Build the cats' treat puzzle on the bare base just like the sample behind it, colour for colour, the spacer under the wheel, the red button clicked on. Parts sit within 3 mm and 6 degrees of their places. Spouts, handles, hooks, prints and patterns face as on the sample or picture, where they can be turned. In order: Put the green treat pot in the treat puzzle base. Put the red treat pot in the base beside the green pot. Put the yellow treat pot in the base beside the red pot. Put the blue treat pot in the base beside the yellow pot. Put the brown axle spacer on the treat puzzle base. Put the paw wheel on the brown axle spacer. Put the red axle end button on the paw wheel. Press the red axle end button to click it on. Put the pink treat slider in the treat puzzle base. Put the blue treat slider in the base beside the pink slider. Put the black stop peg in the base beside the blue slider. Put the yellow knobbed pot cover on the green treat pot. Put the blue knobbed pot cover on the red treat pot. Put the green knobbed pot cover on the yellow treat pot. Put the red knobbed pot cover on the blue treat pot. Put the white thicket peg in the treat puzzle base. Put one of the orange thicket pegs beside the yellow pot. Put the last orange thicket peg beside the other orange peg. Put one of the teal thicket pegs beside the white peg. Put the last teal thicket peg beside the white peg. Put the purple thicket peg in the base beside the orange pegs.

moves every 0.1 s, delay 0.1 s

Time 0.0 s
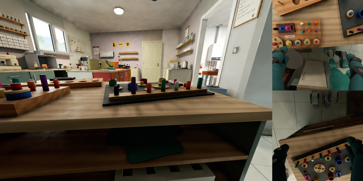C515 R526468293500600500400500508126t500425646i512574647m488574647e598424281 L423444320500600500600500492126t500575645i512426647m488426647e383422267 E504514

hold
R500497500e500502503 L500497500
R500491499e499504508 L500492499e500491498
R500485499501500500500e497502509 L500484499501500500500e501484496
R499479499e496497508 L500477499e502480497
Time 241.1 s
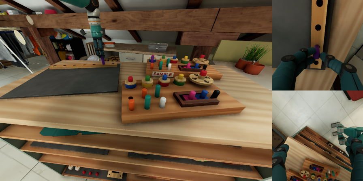C536 R596475219500600500415500447126t500425646i512574647m488574647e602441149 L448539398501600499489501599008t500514646i512488647m488488647e412466333 E546536

L500497501m500506499
L500490500t500495498i500504499m500501499
L501483498t500490497i500506498m500502498
L504476493t500492498i500505499m500500499
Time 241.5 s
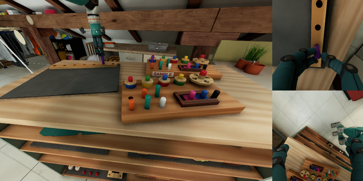C536 R596475219500600500415500447126t500425646i512574647m488574647e602441149 L448535398501600499489501599007t500513645i512489646m488490646e412464333 E546536

L508473485t500493498m500503499
L515476471500499500500i500506498m500505498
L522483458t500493498i500508497
L525491452499498500500
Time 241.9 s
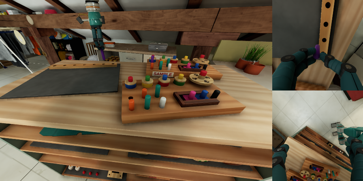C536 R596475219500600500415500447126t500425646i512574647m488574647e602441149 L455525386501600500488500599006t500512645i512489647m488490646e406456329 E546536

L526496452t500492497m500506498
L527499452499499500500i500509497
L526500452499499500500t500491496i500509496m500507497
L526500452499498500500
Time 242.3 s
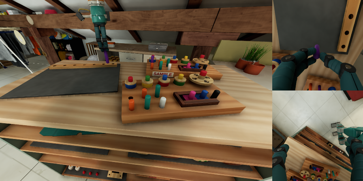C536 R596475219500600500415500447126t500425646i512574647m488574647e602441149 L466524365500600500486500599006t500512646i512489647m488490646e402451326 E546536

L526500451i500509496
L526500452499499500500t500494498i500507498m500504499
L526500453499499500500t500493497i500507497
L526500453499498499500t500494497
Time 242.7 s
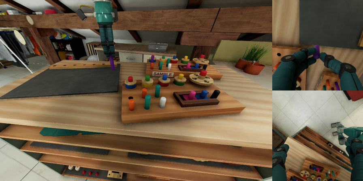C536 R596475219500600500415500447126t500425646i512574647m488574647e602441149 L477524344500600499484501599006t500512646i512489647m488490646e405453328 E546536

L526500452
L525501454499498500500e521515513
L524502457
L519504465
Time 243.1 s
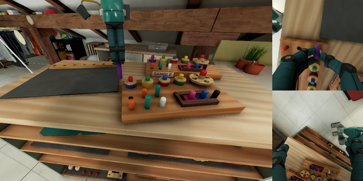C536 R596475219500600500415500447126t500425646i512574647m488574647e602441149 L488524324500600499482501598006t500513645i512490646m488490646e413459333 E546536

L514505473500499500500
L512508478
L511511480
L508515486499500500500
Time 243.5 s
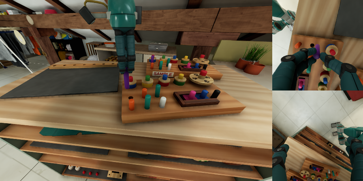C536 R596475219500600500415500447126t500425646i512574647m488574647e602441149 L494527313500600499481501598006t500513645i512490646m488490646e422466337 E546536

L504515492
L501509497
L500503499
hold
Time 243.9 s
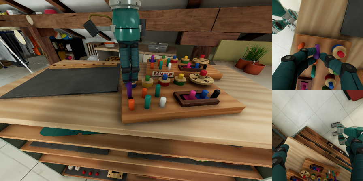C536 R596475219500600500415500447126t500425646i512574647m488574647e602441149 L495531311500600499481501598006t500513645i512490646m488490646e424470337 E546536

hold
L501501500499500500500t500492497i500508497
L502503501498500500500m500505498
L502504501
L501506500
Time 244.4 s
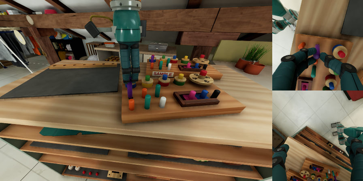C536 R596475219500600500415500447126t500425646i512574647m488574647e602441149 L495532311500600497481503598006t500512645i512490647m488490646e424471337 E546536

L500508500i500509496
L499510500
L499512500t500491497m500505498
L499512500t500490496i500510496m500506498
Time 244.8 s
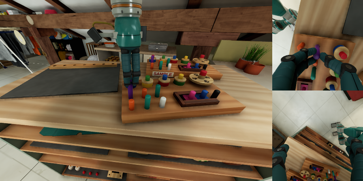C536 R596475219500600500415500447126t500425646i512574647m488574647e602441149 L495535311500600497481503598005t500512645i512490646m488491646e424472337 E546536

L499509499t500489496m500507498
Lt500488495i500511495m500507497
Li500511496
hold
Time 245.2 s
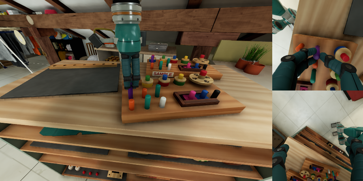C536 R596475219500600500415500447126t500425646i512574647m488574647e602441149 L495537311500600497481503598005t500512645i512490646m488491646e424473337 E546536

Lt500492497i500508497m500505498
L500502500t500497499i500503499m500502500
L501501500t500501500i500499500m500499500
L501501500t500502500i500498500m500498500
Lt500503500i500497500m500497500
Lt500504500i500496500m500496500
Lt500506500i500494500m500493500
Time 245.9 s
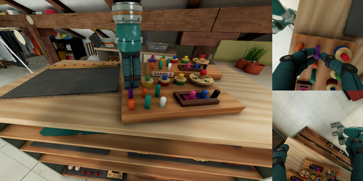C536 R596475219500600500415500447126t500425646i512574647m488574647e602441149 L496537311500600497481503598010t500515645i512488646m488489646e424473337 E546536

Lt500504500i500494500m500493500
hold
Li500498501m500498501
L500499500
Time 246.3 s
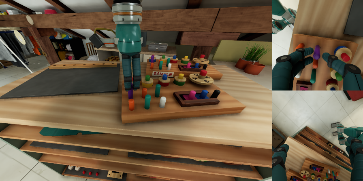C536 R596475219500600500415500447126t500425646i512574647m488574647e602441149 L496537311500600497481503598021t500519645i512482646m488482646e424473337 E546536

L500494500
L500489499i500501500
L500487496502500500500
L501489494505500501500
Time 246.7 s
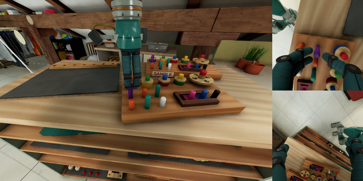C536 R596475219500600500415500447126t500425646i512574647m488574647e602441149 L496534310500600497481503598021t500519645i512482647m488482647e425471337 E546536

L502493490509500502500
L503498487511500502500
L502501490509500501500e520505503
L501503494505500500500
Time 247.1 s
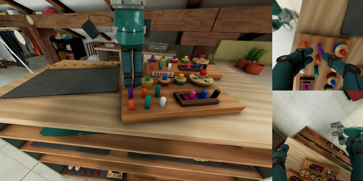C536 R596475219500600500415500447126t500425646i512574647m488574647e602441149 L496531306497599511481489598021t500519645i512482647m488482647e434474339 E546536

L500507497502500500500
L499511499
L499511500
L499512499
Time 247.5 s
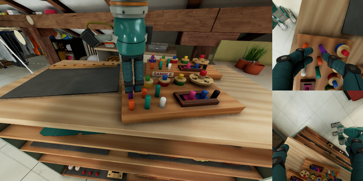C536 R596475219500600500415500447126t500425646i512574647m488574647e602441149 L497534306497599515481485597021t500519645i512482647m488482647e435476339 E546536

Lt500500501
L498511499498500501500t500500502
hold
Lt500500503
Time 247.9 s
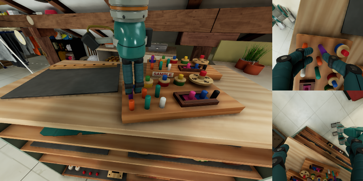C536 R596475219500600500415500447126t500425646i512574647m488574647e602441149 L496534306497599516481483597020t500519644i512482647m488482647e436476339 E546536

L499510499
L499506499
L500501500
L500497501
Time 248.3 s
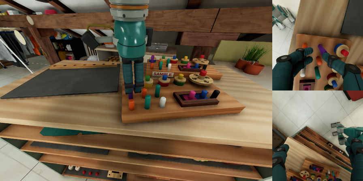C536 R597475219500600500415500447126t500425646i512574647m488574647e602441149 L496534306497599516481483597020t500519646i512482647m488482647e436476339 E546536

L500492501t500504502i500496500m500497500
L501486500t500513500i500488500m500488500
L500482500t500502499i500498500m500498500
L501474501499501500500t500507498i500493500m500492500
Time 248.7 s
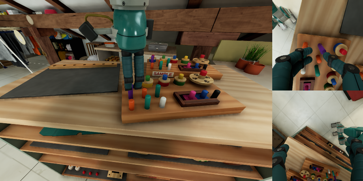C536 R596475219500600500415500447126t500425646i512574647m488574647e602441149 L497529305497599514481486597033t500526647i512476647m488476647e435473339 E546536

L502466501497502500500t500512499i500488500m500488500
L503468502493504499500t500519499i500481500m500481500
L504476503489505499500
L503485503490505499500
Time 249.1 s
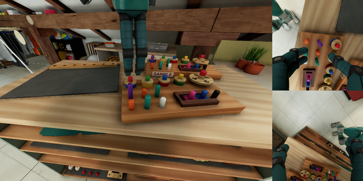C536 R596475219500600500415500447126t500425646i512574647m488574647e602441149 L498516306499600507485493599059t500539646i512463647m488463647e432465339 E546536

L503491502494504499500
hold
L501499500499500500500
hold
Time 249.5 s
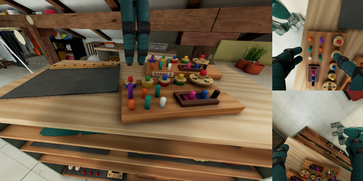C536 R596475219500600500415500447126t500425646i512574647m488574647e602441149 L499512306500600499490501599070t500544645i512457647m488457647e431464339 E546536

hold
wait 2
L500501500
L499502500
hold
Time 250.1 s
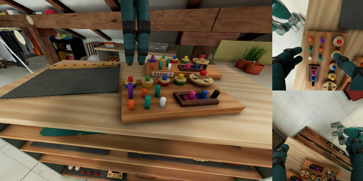C536 R596475219500600500415500447126t500425646i512574647m488574647e602441149 L499513306500600498489502599070t500544645i512457647m488457647e431464339 E546536

L500500500
hold
hold
hold
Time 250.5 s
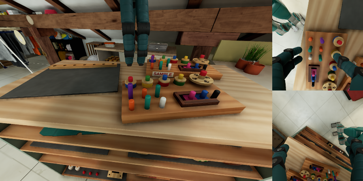C536 R596475219500600500415500447126t500425646i512574647m488574647e602441149 L498513306500600498489502599070t500544645i512457647m488457647e431464339 E546536

hold
hold
hold
hold
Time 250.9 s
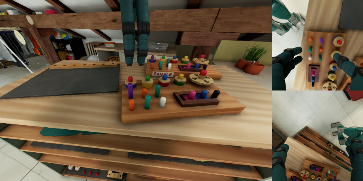C536 R596475219500600500415500447126t500425646i512574647m488574647e602441149 L498513306500600498489502599070t500544645i512457647m488457647e431464339 E546536

done
